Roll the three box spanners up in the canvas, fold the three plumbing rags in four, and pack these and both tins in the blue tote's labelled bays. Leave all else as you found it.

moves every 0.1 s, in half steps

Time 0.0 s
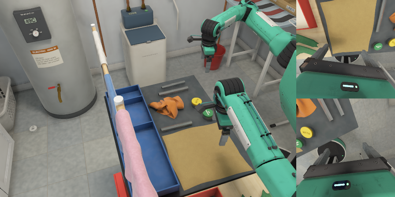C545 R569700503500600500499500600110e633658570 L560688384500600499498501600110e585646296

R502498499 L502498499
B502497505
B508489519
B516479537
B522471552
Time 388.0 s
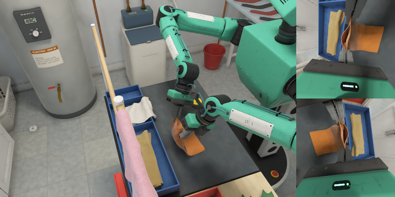C545 R521697406473580446415453474003e520642526 L527699385451587503584547526003e617627320

R477526493500496503500 L479524494500496503500
R477528493498498504500 L478526492500496503500
R478526492498496504500 L479526494498496504500
R478526492 L479526494498496504500
R486524496500496503500 L490522498500496503500
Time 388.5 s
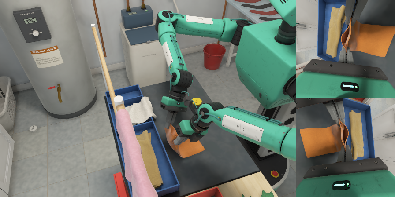C545 R514705403473579444418451471003e518647525 L521707383448586500582549529003e612630321

R505516503500494503500 L510516502500494503500
R524506511498494501500e501502507 L529508510498494501500e500498500
R534500514498496501500 L537500514e506492501
R537500514498496501500 L540498514500496500500
R536504512498496501500 L538504513498496501500
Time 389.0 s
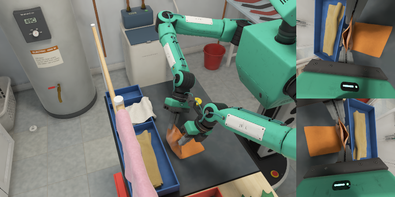C545 R519708405474578443420450468003e518648527 L527709385447585498580550532003e613630320

R534508511500496503500 L537510514498498504500
R534512514500498503500 L535512515
R534514514498498504500 L534514514500498503500
R531516513498498504500 L531516513498498504500
R528520513498498504500 L531520513498498504500
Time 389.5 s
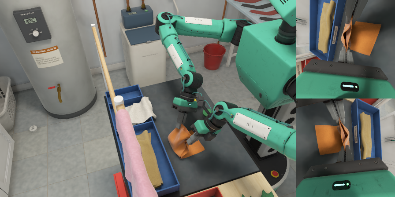C545 R528712408473576441422447467003e518651528 L536713388445583496578553533003e614633319

R527522511498498504500 L528522513498498504500
R527524511498498507500 L527524511497498505500e485510504
R526526510498498507500 L527526511497498505500
R526526510497498505500e497520500 L526526510497498505500
R523528510497498505500 L524528511498498504500e485534497
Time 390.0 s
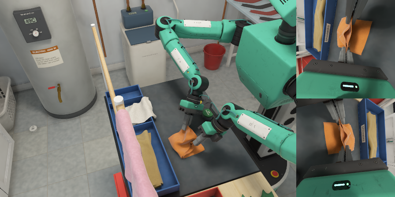C545 R535719410471574439425443467003e517656528 L543720391441581493575557533003e611637319

R520528509498498507500 L523528510499496506500e487550493
R523528510499496506500 L523528510498496507500e487552490
R520522509498498504500 L520522509
R516514507498500504500 L516514507498500504500
R509508505 L509506505
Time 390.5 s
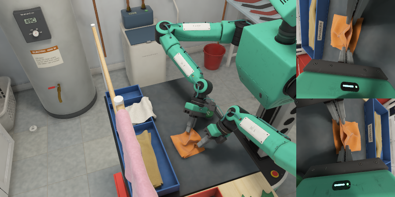C545 R539725412468571437428439467003e517662527 L548726393438578491572561534003e608647318

L505502503
hold
R501498502 L501498502
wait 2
R503498503502500499500
R503498503505502496510 L504498502502500496510
